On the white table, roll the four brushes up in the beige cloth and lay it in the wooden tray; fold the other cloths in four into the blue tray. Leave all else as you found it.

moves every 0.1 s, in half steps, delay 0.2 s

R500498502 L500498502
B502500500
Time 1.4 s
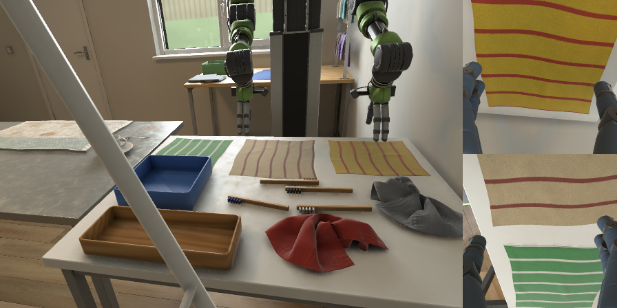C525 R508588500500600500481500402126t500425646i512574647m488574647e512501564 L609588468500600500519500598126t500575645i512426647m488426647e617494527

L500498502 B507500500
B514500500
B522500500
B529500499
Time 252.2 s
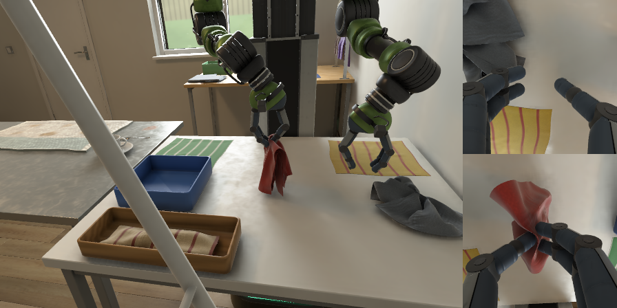C525 R519576428499600500402499519000t500487644i512504646m488503646e483507514 L577588409500600501402500522034t500526645i512475647m488475647e593507488

R461498504
R457500504
R453500504
R451500505
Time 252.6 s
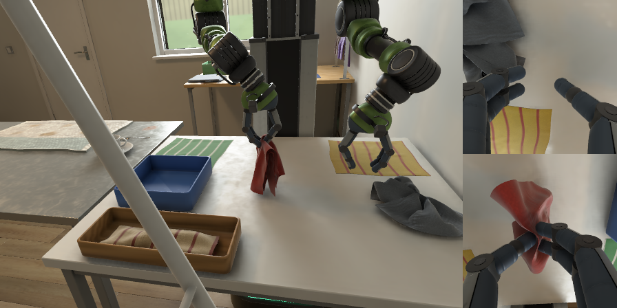C525 R513576428500600500402500519000t500487644i512504646m488503646e484507516 L577588409500600501402500522034t500526645i512475647m488475647e593507488

R449500507
R447502507
R445502507500498500500
R441500507
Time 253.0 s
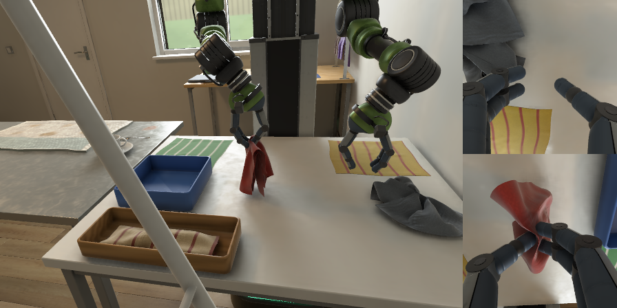C525 R505576429500600500402500519000t500487644i512504646m488503646e485507518 L577588409500600501402500522034t500526645i512475647m488475647e593507488

R439500506
R439502508
R437502510
R437502510
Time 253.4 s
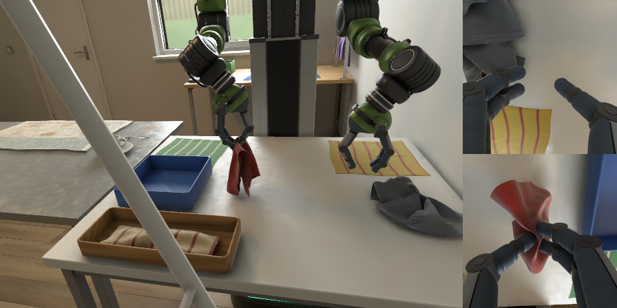C525 R495576430500600500402500518000t500487644i512504646m488503646e487507518 L577588409500600501402500522034t500526645i512475647m488475647e593507488

R435504510
R435506512
R435508512
R435510512
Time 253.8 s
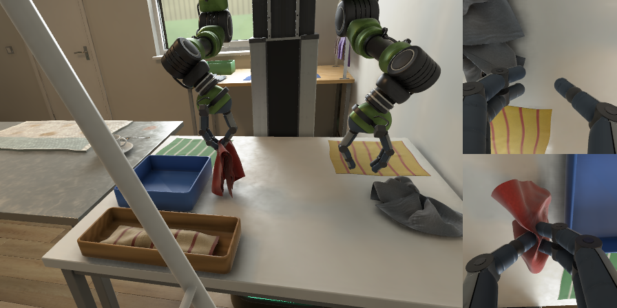C525 R484577431500600500402500518000t500487644i512504646m488503646e488507516 L577588409500600501402500522034t500526645i512475647m488475647e593507488

R435514512
R434518514
R435520512
R435522512
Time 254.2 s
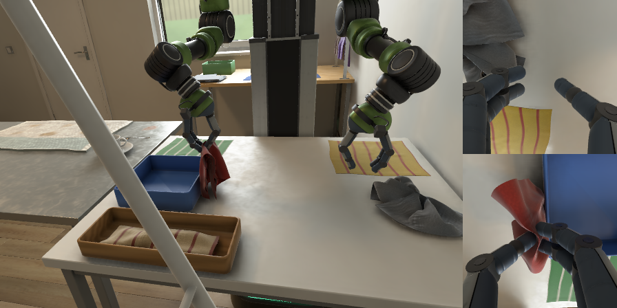C525 R473579433500600500402500518000t500487644i512504646m488503646e489507513 L577588409500600501402500522034t500526645i512475647m488475647e593507488

R439524512
R441524513
R443528513
R445530513
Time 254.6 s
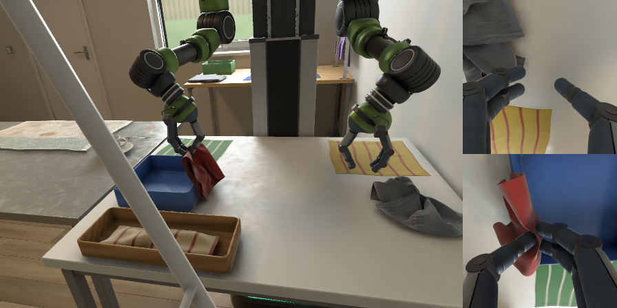C525 R461583435500600500402500518000t500487644i512503646m488503646e488507509 L577588409500600501402500522034t500526645i512475647m488475647e593507488

R447532511
R451534511
R455534510500500500500
R459534510
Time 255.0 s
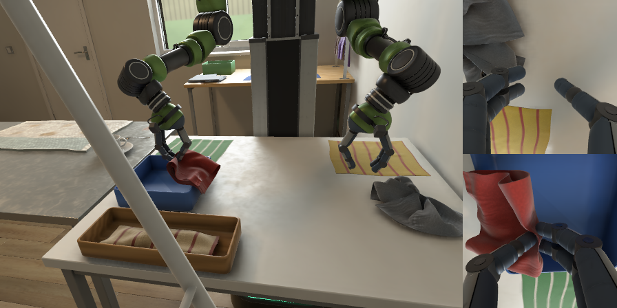C525 R452589437500600500402500518000t500487644i512503646m488503646e485508504 L577588409500600501402500522034t500526645i512475647m488475647e593507488

R463534509
R467536509
R469536507
R473534508
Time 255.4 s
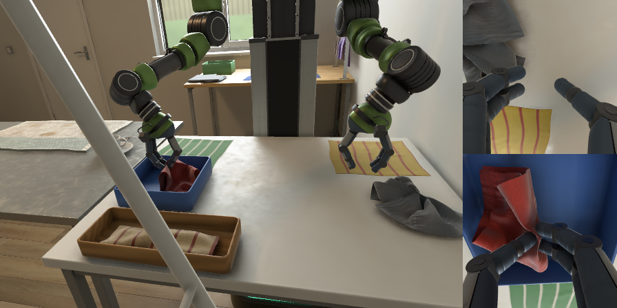C525 R445595438501600500402501518000t500487644i512503646m488503646e481507500 L577588409500600501402500522034t500526645i512475647m488475647e593507488

R475532506
R479530506
R482528504
R486524505
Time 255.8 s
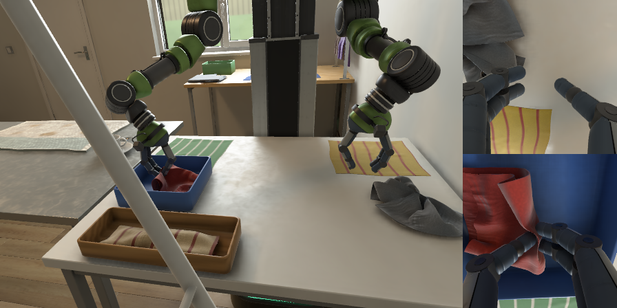C525 R440601439500600500402500518000t500487644i512503646m488503646e476507496 L577588409500600501402500522034t500526645i512475647m488475647e593507488

R492516503
hold
hold
hold
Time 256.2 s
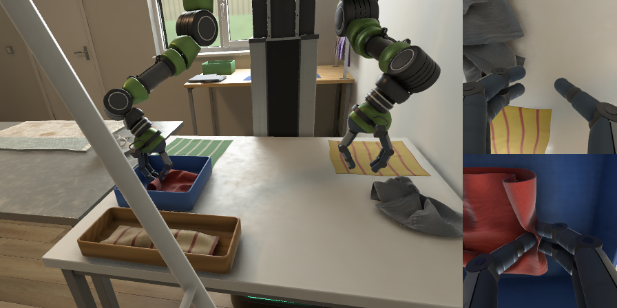C525 R438605439500600500402500518000t500487644i512503646m488503646e474506494 L576588409500600501402500522034t500526645i512475647m488475647e593507488

hold
hold
R502500500
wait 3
R496498504
R491498505
R487496505
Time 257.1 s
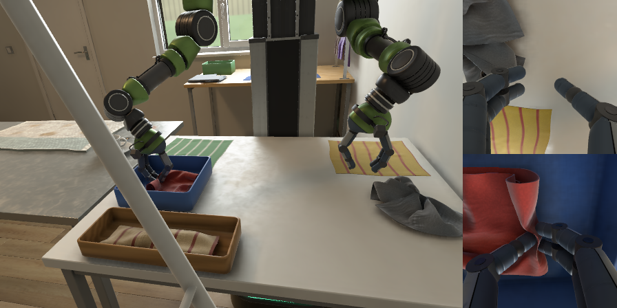C525 R438605439500600500402500518000t500487644i512503646m488503646e474506494 L577588409500600501402500522034t500526645i512475647m488475647e593507488

R487496505t500522489i500483491m500483491
Rt500515493i500491495m500491495
Rt500501498i500506499m500506499
Rt500492501i500516501m500517501
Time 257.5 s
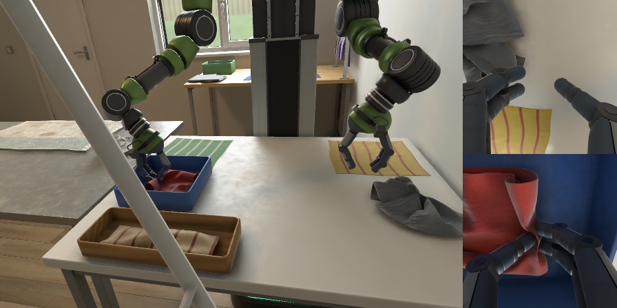C525 R436605440500600500402500518000t500487644i512504646m488503646e473506494 L577588409500600501402500522034t500526645i512475647m488475647e593507488

Rt500489502i500517501m500518501
R502498500m500514501
Rt500496501m500506501
Ri500502500
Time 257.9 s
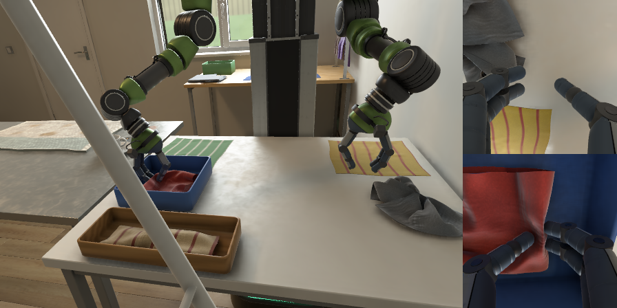C525 R435605440500600500402500518021t500480645i512518646m488518646e473506494 L577588409500600501402500522034t500526645i512475647m488475647e593507488

R502498502
hold
R502496502
hold
R504494500
R502486502
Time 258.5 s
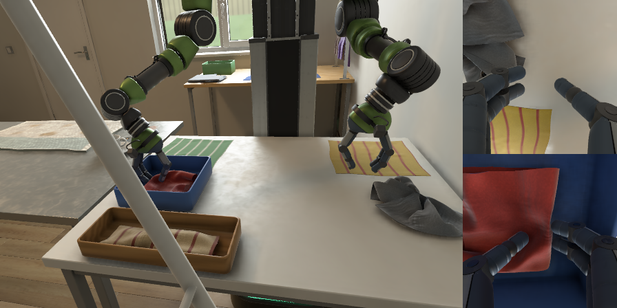C525 R436605440500600500402500518026t500478646i512521646m488521647e473506494 L577588409500600501402500522034t500526645i512475647m488475647e593507488

R500474502
R498460502
R500452502
R506446501
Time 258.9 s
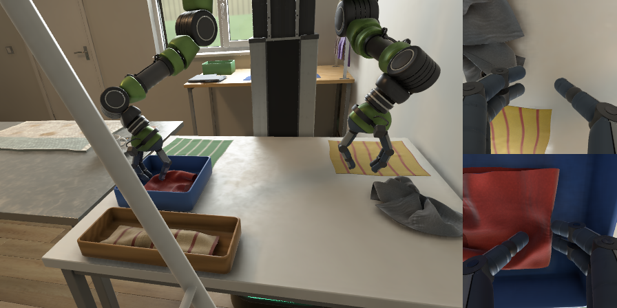C525 R435602440500600500402500518026t500478646i512521646m488521647e475506495 L577588409500600501402500522034t500526645i512475647m488475647e593507488

R514444499
R522446498
R528450497
R530458497
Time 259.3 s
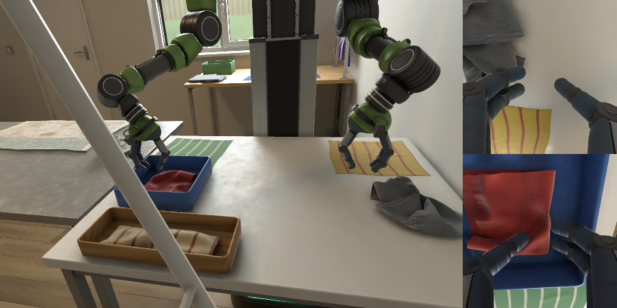C525 R437593440500600500402500518026t500478646i512521646m488521647e479507499 L577588409500600501402500522034t500526645i512475647m488475647e593507488

R530464497
R520478498
hold
hold
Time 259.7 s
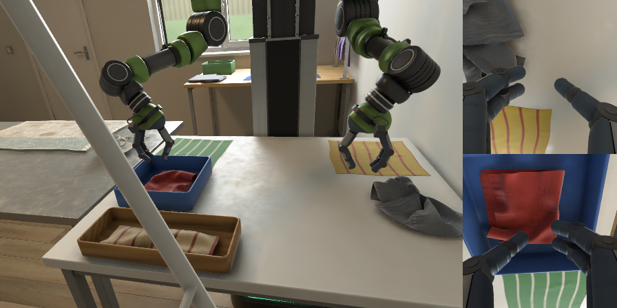C525 R442586439500600500402500518026t500478646i512521646m488521647e482507502 L577588409500600501402500522034t500526645i512475647m488475647e593507488

hold
R518494498500502500500 L506496503496504500500t500496500i500504500m500504500
R535490493 L512490505494508499500t500496499i500503499m500503499
R553486489 L517486508492512497500t500488497i500509498m500509498
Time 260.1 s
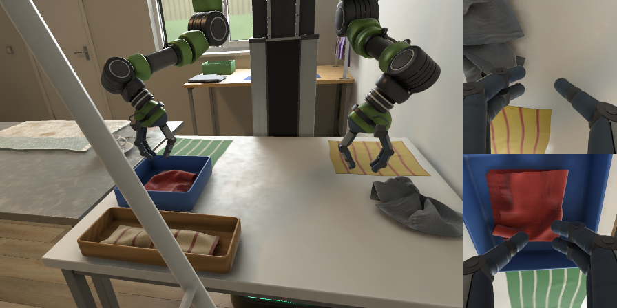C525 R443585438500600500402500519026t500478646i512521646m488521647e483507502 L577588409500600500403500523033t500525645i512476647m488475647e593507488

R562486486498502500500 L519484510490516497500t500497499i500503499m500502499
R570484482498504500500 L521482510488518497500t500492498i500507499m500506499
R576482483 L521480508488520497500t500504502i500498501m500498501
R582480480498504500500 L523480510486522495500i500497501
